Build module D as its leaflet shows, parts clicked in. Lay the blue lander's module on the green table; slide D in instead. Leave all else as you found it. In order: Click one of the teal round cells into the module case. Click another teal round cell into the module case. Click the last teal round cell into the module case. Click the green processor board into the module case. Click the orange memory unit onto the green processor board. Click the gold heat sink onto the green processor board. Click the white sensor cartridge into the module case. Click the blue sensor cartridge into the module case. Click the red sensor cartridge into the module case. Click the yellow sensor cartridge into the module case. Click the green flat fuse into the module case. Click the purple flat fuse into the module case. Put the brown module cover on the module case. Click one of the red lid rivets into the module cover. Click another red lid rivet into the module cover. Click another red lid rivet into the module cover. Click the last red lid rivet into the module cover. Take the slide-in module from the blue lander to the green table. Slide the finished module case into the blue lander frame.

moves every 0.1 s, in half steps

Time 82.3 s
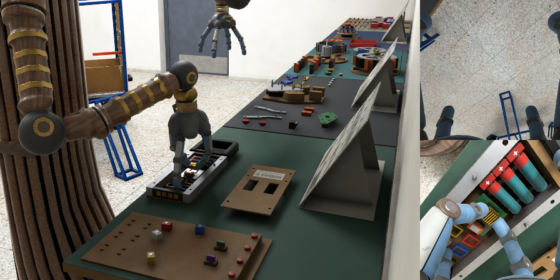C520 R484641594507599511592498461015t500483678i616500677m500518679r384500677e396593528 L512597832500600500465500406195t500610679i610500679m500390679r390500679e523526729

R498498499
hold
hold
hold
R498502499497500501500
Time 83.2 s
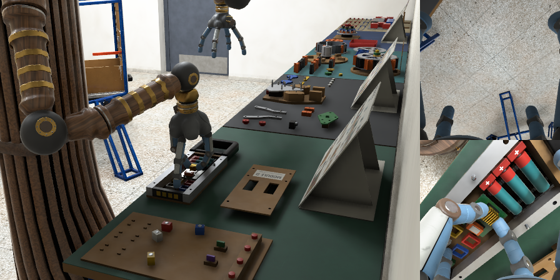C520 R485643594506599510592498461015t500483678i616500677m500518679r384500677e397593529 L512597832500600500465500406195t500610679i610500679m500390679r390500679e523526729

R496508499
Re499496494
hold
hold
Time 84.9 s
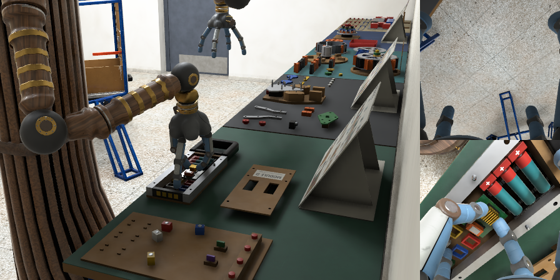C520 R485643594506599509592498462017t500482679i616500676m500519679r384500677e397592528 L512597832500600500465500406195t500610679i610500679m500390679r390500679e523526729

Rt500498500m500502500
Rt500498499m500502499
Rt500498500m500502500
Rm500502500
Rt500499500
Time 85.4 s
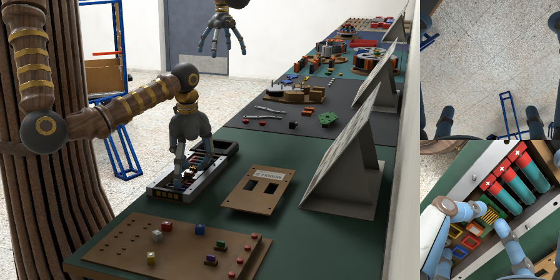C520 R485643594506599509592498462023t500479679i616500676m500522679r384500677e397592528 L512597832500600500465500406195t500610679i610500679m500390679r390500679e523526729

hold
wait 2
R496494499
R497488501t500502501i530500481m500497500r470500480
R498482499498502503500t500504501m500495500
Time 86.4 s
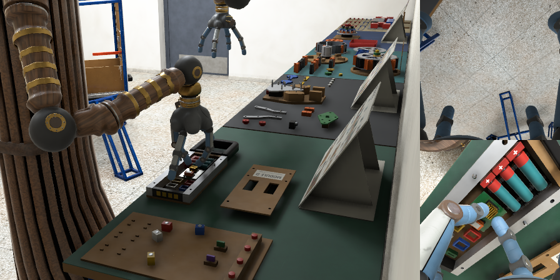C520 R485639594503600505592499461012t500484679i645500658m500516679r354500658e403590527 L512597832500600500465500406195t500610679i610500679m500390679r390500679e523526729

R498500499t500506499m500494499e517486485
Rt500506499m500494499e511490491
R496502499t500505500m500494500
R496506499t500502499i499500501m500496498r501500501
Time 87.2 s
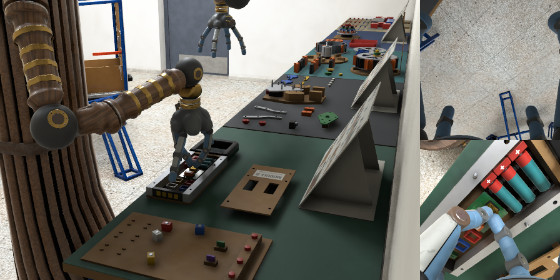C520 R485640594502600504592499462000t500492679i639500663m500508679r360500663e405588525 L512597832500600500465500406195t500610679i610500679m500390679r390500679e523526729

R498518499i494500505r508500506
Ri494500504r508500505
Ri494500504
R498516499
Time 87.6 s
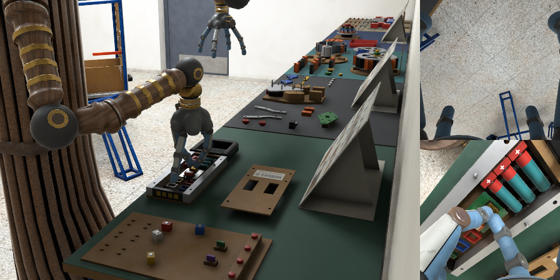C520 R485640594502600504592500462000t500492679i632500668m500507679r369500669e405588525 L512597832500600500465500406195t500610679i610500679m500390679r390500679e523526729

R498502499
R496488495
R493478474500494500500t500502498i504500497m500497497r496500498
R487476451500484500500t500491500i512500492m500507499r489500493
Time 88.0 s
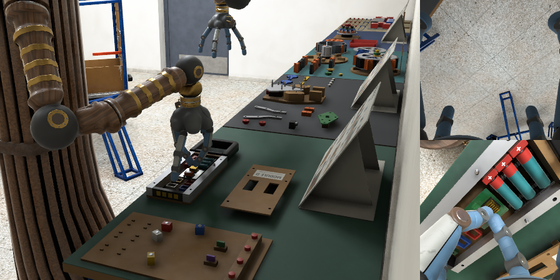C520 R484638592501600503593500463000t500492679i630500670m500508679r370500669e404587523 L512597832500600500465500406195t500610679i610500679m500390679r390500679e523526729

R481486427500474500500t500486501i514500489m500513500r484500489
R479496412500468500500t500485501i512500490m500513500e468452433
R479498405498468499500t500493500i507500494r493500494e464446431
R481500403498468499500
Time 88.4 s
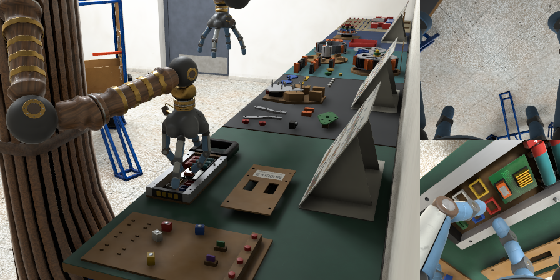C520 R481636574502600503599499485023t500478680i645500658m500520678r355500659e396577509 L512597832500600500465500406195t500610679i610500679m500390679r390500679e523526729

R479500402499466502500m500502501
R479498402499466502500
R478500403500468500500
R478500403500468500500
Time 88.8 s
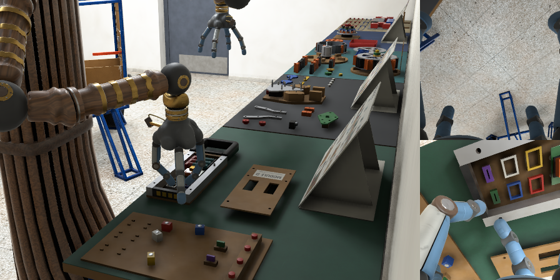C520 R477637555501600503600499509024t500478679i646500657m500522679r354500658e385566497 L512597832500600500465500406195t500610679i610500679m500390679r390500679e523526729

R479498402497466501500
R479500402497466501500
R478502403500468500500e466444465
R479500405498468499500
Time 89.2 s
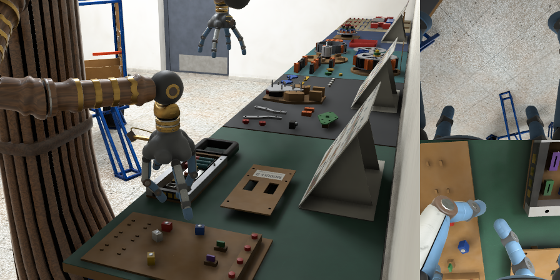C520 R472637530500600502593499538024t500478679i646500657m500522679r354500658e376553488 L512597832500600500465500406195t500610679i610500679m500390679r390500679e523526729

R481500410498466499500
R481504417498468499500
R481508417498476499500
R483512421500486500500
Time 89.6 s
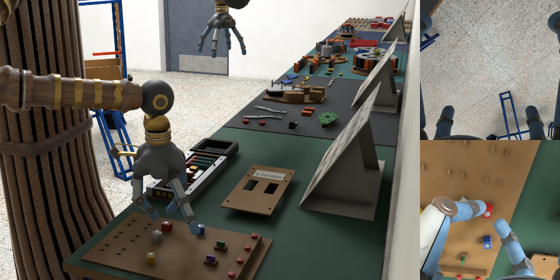C520 R468638511500600501581499558024t500478679i646500657m500522679r354500658e369544484 L512597832500600500465500406195t500610679i610500679m500390679r390500679e523526729

R485512440500492500500
R491510460498496499500
R493506481498498499500
R496502495
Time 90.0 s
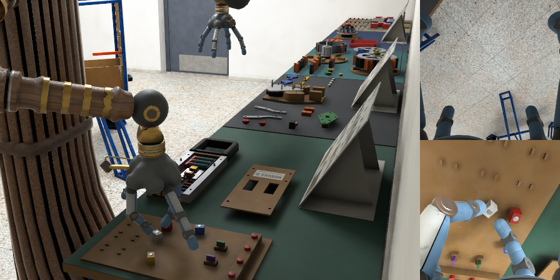C520 R466640501501600501579499562024t500478679i646500657m500522679r354500658e366543484 L512597832500600500465500406195t500610679i610500679m500390679r390500679e523526729

hold
hold
hold
R497508501499500502500t500498500m500502500
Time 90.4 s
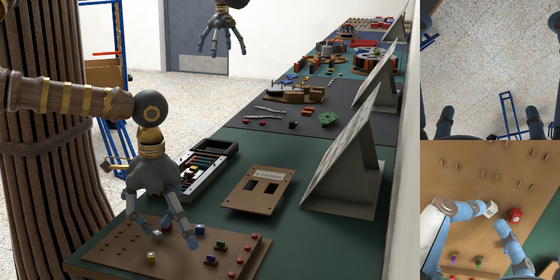C520 R466640501501600501578499562024t500478679i646500657m500522679r354500658e366543484 L512597832500600500465500406195t500610679i610500679m500390679r390500679e523526729

R497518501t500504500m500497500
R498520499t500506500m500494500
R498514499m500494500
R497508501t500506499m500494499
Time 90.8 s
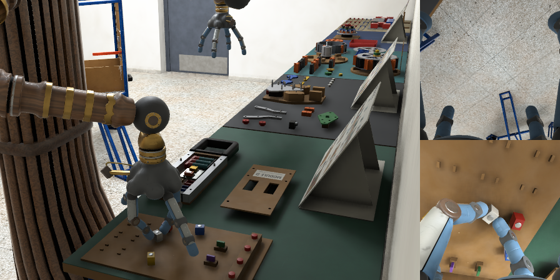C520 R466644501500600500578500562017t500482679i646500657m500519680r354500658e367545485 L512597832500600500465500406195t500610679i610500679m500390679r390500679e523526729

Rt500506499m500494499
Rt500503498i499500501m500495497
Rt500508495i495500504m500486492r505500504
R500500500t500514491i493500506m500478486r508500506
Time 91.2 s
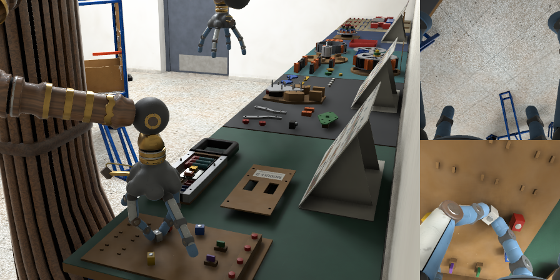C520 R466645501500600500578500562012t500485679i645500658m500516679r355500658e367545485 L512597832500600500465500406195t500610679i610500679m500390679r390500679e523526729

Rt500516490i492500506m500477485r508500506
Ri492500506r508500506
Ri492500506r508500506
R497488501i492500505r508500505e503488495
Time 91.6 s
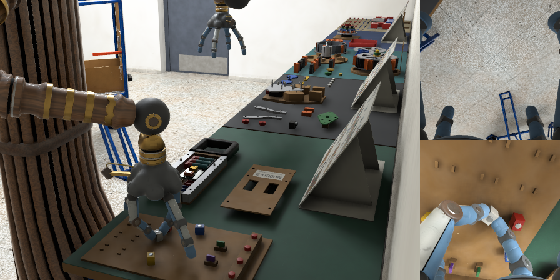C520 R466645501500600500578500562010t500486678i635500666m500515678r366500666e367545485 L512597832500600500465500406195t500610679i610500679m500390679r390500679e523526729

R498472503i492500505r508500505
R499460519498496499500i492500505r508500505
R500454543498490499500i492500505r508500505
R501462568500484500500i491500505r508500505
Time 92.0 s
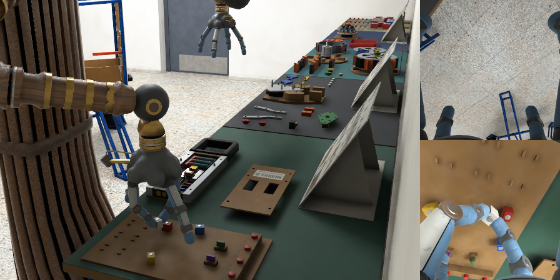C520 R466638504500600500577500564010t500486678i627500671m500515678r374500672e367541483 L512597832500600500465500406195t500610679i610500679m500390679r390500679e523526729

R502482590502478501500i492500504r509500504
R505496604502476501500
R506500607500476500500i495500502r504500502
R502500605500476500500e557512504
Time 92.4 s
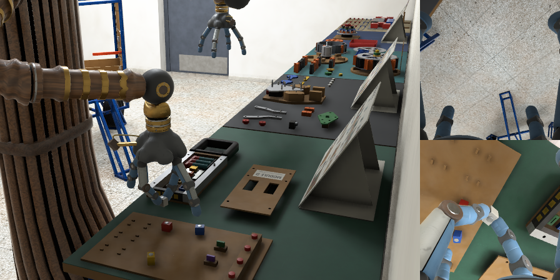C520 R468635528500600499564500577010t500486678i618500676m500515678r384500676e375543484 L512597832500600500465500406195t500610679i610500679m500390679r390500679e523526729

R502500605502476501500
R502500605502474501500
R501502607503472499500
R503504603501476498500
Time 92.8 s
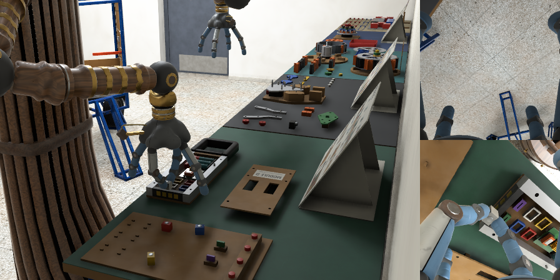C520 R468635549500600500549500587010t500486678i615500677m500515678r384500677e389547486 L512597832500600500465500406195t500610679i610500679m500390679r390500679e523526729

R502508598500484500500
R502510580502490501500
R501510556
R499508531501498498500
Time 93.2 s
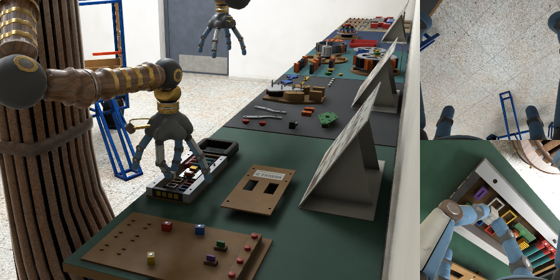C520 R470637569500600500539500592010t500486678i615500677m500515678r384500677e402553492 L512597832500600500465500406195t500610679i610500679m500390679r390500679e523526729

R497504512
hold
hold
hold
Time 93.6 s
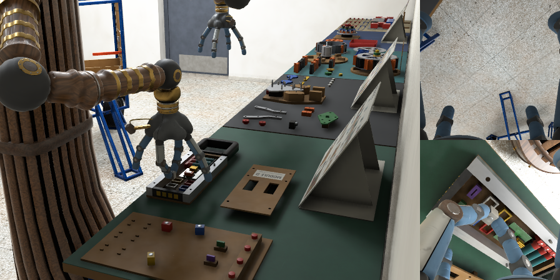C520 R469638571500600500539500592010t500486678i615500677m500515678r384500677e402554492 L512597832500600500465500406195t500610679i610500679m500390679r390500679e523526729

R498510499499500502500
R498522499498502503500
R498524499
R498520496
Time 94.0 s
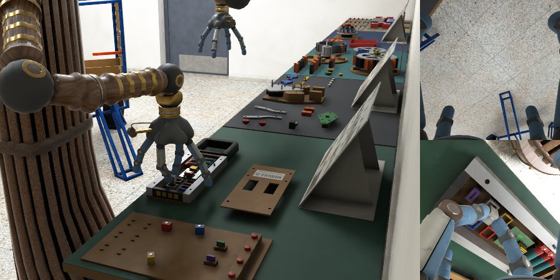C520 R470641572499600499539501592010t500486678i615500677m500515678r384500677e403556494 L512597832500600500465500406195t500610679i610500679m500390679r390500679e523526729

R497516498498500499500
R496512499
R498514499
R498516499
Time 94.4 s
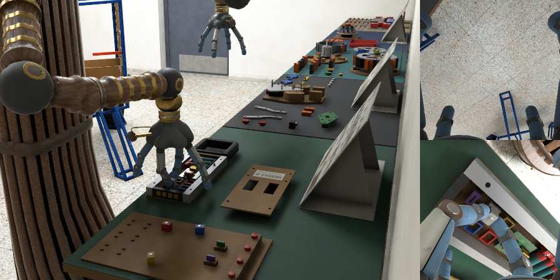C520 R469644571499600498539502592009t500486678i615500677m500515678r384500677e403556494 L512597832500600500465500406195t500610679i610500679m500390679r390500679e523526729

R498518499
R498520499
hold
R497514498
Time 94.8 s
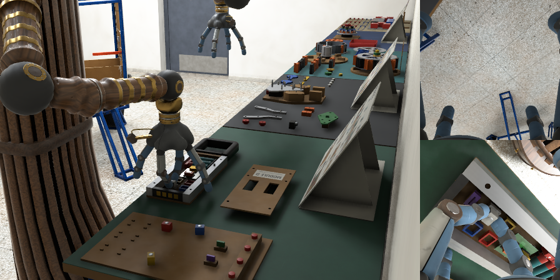C520 R470645571499600498539502592009t500485678i615500677m500514677r384500677e403557494 L512597832500600500465500406195t500610679i610500679m500390679r390500679e523526729

hold
hold
R497504498t500508496m500489494
R497496498t500500501m500499500
R497496501t500499500m500501500
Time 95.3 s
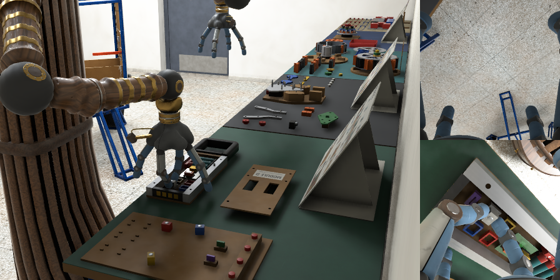C520 R470645571499600499539502592012t500484679i615500677m500516678r384500677e403557494 L512597832500600500465500406195t500610679i610500679m500390679r390500679e523526729

R499498502t500498499m500501499
hold
hold
hold
hold
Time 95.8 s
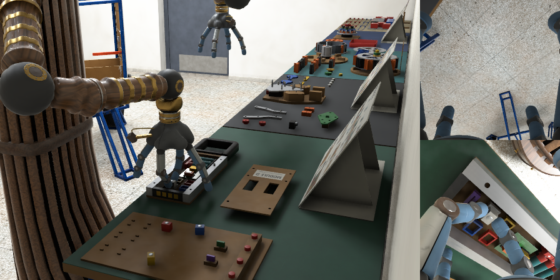C520 R470645572499600498539502592015t500482678i615500677m500517677r384500677e403557494 L512597832500600500465500406195t500610679i610500679m500390679r390500679e523526729

R498482499
R500466493t500499500m500502500
R506462470500496500500t500498500i504500498r496500498
R515466445502490501500t500497501i515500492m500503501r484500491
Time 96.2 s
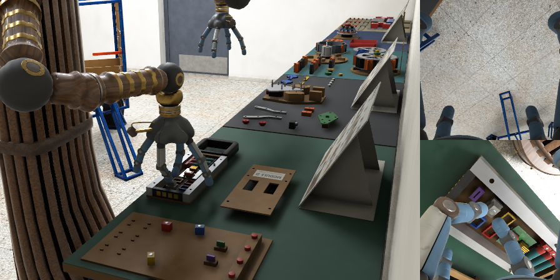C520 R470639569499600498538502592017t500481678i616500677m500518677r384500677e403553492 L512597832500600500465500406195t500610679i610500679m500390679r390500679e523526729

R525478423502486501500t500497501i517500491m500503502r478500487
R529492406500484500500i517500490r481500488
R529498402501484498500i514500490m500502501r485500489
R531500403501484498500i513500490r491500493
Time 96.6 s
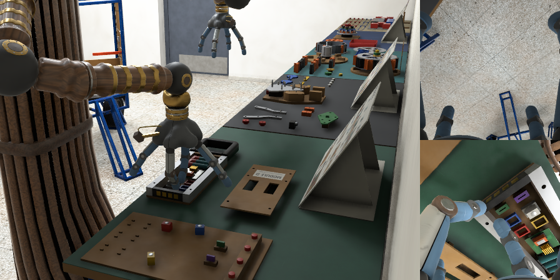C520 R477636550499600499527501596022t500479679i636500665m500521679r361500663e398543486 L512597832500600500465500406195t500610679i610500679m500390679r390500679e523526729

R531500403501484498500r494500495
R531500403501484498500i506500495r497500497
R528500403501482498500e499464487
R528502403500482500500
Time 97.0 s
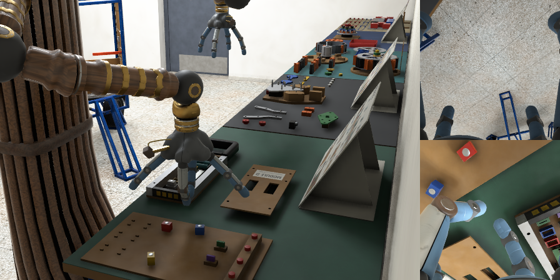C520 R484637531499600500515500599023t500479679i645500658m500521679r355500659e396535482 L512597832500600500465500406195t500610679i610500679m500390679r390500679e523526729

R528508408498488499500
R527512417499492497500
R520512437
R511510459
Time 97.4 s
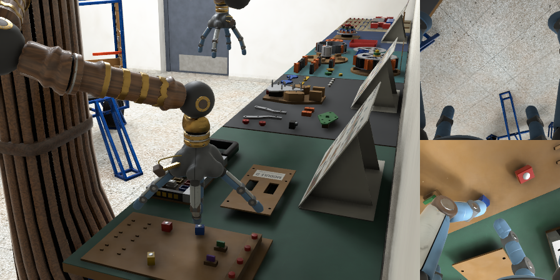C520 R491639510499600501506499600023t500478679i646500657m500521679r354500658e396533482 L512597832500600500465500406195t500610679i610500679m500390679r390500679e523526729

R503506481498500499500
hold
hold
hold
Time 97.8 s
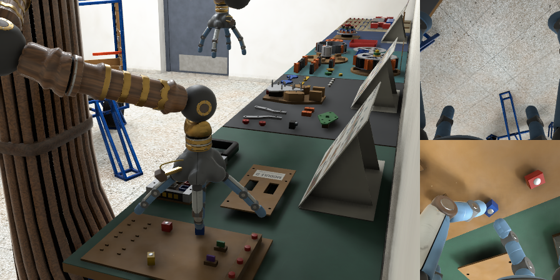C520 R491640508500600500506500600023t500478679i646500657m500521679r354500658e397533482 L512597832500600500465500406195t500610679i610500679m500390679r390500679e523526729

R497506501t500498500m500502500
R497514501
R497516501
R497512498t500503500m500497500
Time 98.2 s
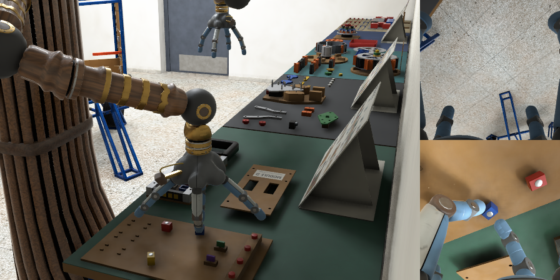C520 R491642508500600500506500600027t500477679i646500657m500523679r354500658e397535482 L512597832500600500465500406195t500610679i610500679m500390679r390500679e523526729

R497510498t500505500m500495500
R498510499t500505500
Rt500505500m500495500
Rt500505500m500495500
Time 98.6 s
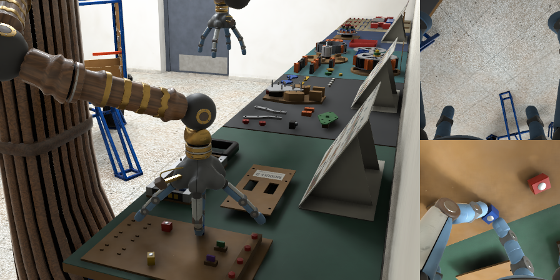C520 R491645508500600500506500600016t500482679i646500657m500518679r354500658e397536483 L512597832500600500465500406195t500610679i610500679m500390679r390500679e523526729

Rt500505500m500495500
Rt500501499m500498499
R497500501t500507496i497500503m500489494r503500503
Rt500513492i493500506m500481488r507500506
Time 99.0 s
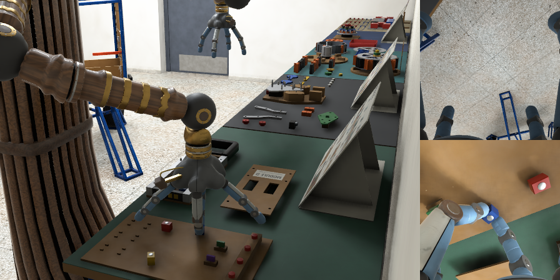C520 R491644508500600500506500600013t500484679i646500657m500517680r354500658e397536483 L512597832500600500465500406195t500610679i610500679m500390679r390500679e523526729

Rt500516490i492500506m500476485r508500506
Ri492500506r508500506
R497490501t500516490i492500506r508500506
R496476502t500515491i492500505r508500505
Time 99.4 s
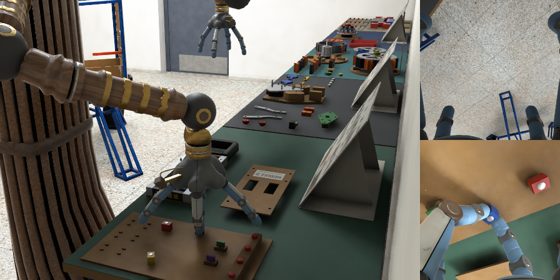C520 R491644508500600500506500600010t500486678i636500665m501515679r364500666e397536483 L512597832500600500465500406195t500610679i610500679m500390679r390500679e523526729

R495464511500502500500i492500505r508500505e502480494
R493456529500504500500i492500505r508500505e500478493
R488462554500508500500i492500505r508500505e504490498
R483478575500514500500i492500505m499476485r509500505e509506504
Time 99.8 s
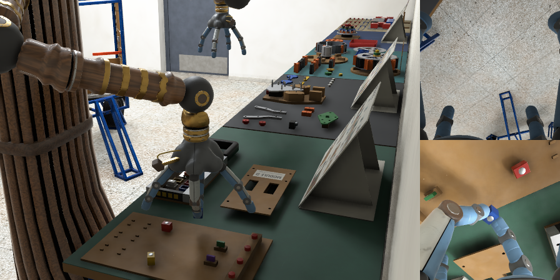C520 R490636513500600500508500600010t500486678i627500671m501515679r373500671e396532481 L512597832500600500465500406195t500610679i610500679m500390679r390500679e523526729

R480492588502518501500i491500504r509500504e513520509
R480498592502518501500i493500504r508500504e517526511
R480500592500516500500e520528513
R480500592500516500500e523530516
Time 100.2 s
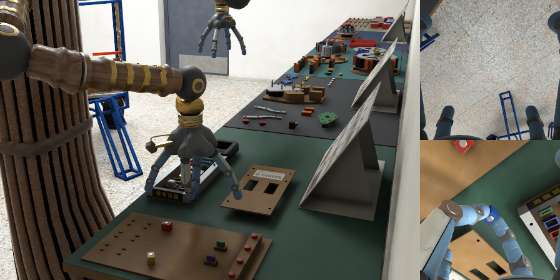C520 R486634535501600499523500597010t500486678i617500676m500515679r384500677e399537483 L512597832500600500465500406195t500610679i610500679m500390679r390500679e523526729

R480500592502518501500e526534519
R480502592502520501500e528538523
R479506589500516500500
R481510583500508500500
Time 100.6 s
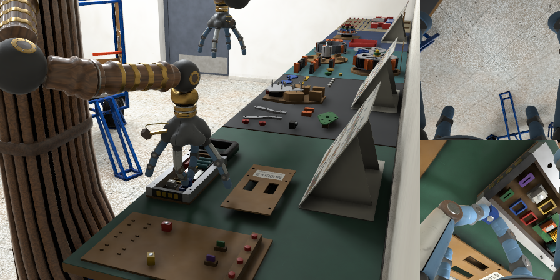C520 R482635556500600499537500593010t500486678i617500677m500515679r385500677e404545488 L512597832500600500465500406195t500610679i610500679m500390679r390500679e523526729

R483510568
R489510545
R493506524503500499500
R494502508
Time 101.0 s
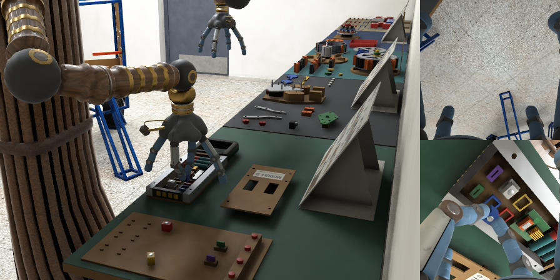C520 R480637567500600500538500593010t500486678i617500677m500515679r385500677e408550492 L512597832500600500465500406195t500610679i610500679m500390679r390500679e523526729

R496500502
R497500501500500500500
hold
hold
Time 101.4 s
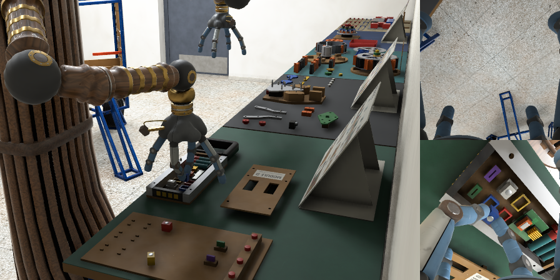C520 R479637567500600500538500593010t500486678i617500677m500515679r385500677e408550492 L512597832500600500465500406195t500610679i610500679m500390679r390500679e523526729

R497510498502502501500
R498522496
R498524496
R498520499
